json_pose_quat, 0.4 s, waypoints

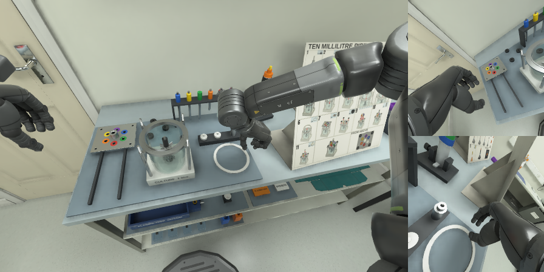R 440 -261 866, -3 -1 -100, 11 -99 1, 21, tips 15 29 125, 24 65 125, 6 65 125, -10 41 66, -21 39 60. L 414 248 1057, 0 0 -100, -100 -9 0, 39, tips 15 -20 125, 21 -74 126, 4 -74 125, -12 -75 122, -27 -77 109. Base. Head -13 41. Camera 132 -17 1302, 65 -16 -74, -22 -98 3
{"right": {"position": [0.440, -0.261, 0.866], "rotation": [0.006, 0.998, 0.057, -0.014], "gripper": 0.021, "thumb": [0.015, 0.029, 0.125], "index": [0.024, 0.065, 0.125], "middle": [0.006, 0.065, 0.125], "ring": [-0.010, 0.041, 0.066], "little": [-0.021, 0.039, 0.060]}, "left": {"position": [0.414, 0.248, 1.057], "rotation": [0.001, 0.737, -0.676, -0.001], "gripper": 0.039, "thumb": [0.015, -0.020, 0.125], "index": [0.021, -0.074, 0.126], "middle": [0.004, -0.074, 0.125], "ring": [-0.012, -0.075, 0.122], "little": [-0.027, -0.077, 0.109]}, "base": [0.000, 0.000, 0.000], "head": [-0.220, 0.721]}

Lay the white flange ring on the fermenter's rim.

{"right": {"position": [0.439, -0.264, 0.822], "rotation": [0.001, 1.000, 0.002, -0.003], "index": [0.024, 0.064, 0.126], "middle": [0.006, 0.064, 0.125]}, "left": {"gripper": 0.040, "thumb": [0.015, -0.019, 0.125]}, "head": [-0.217, 0.721]}
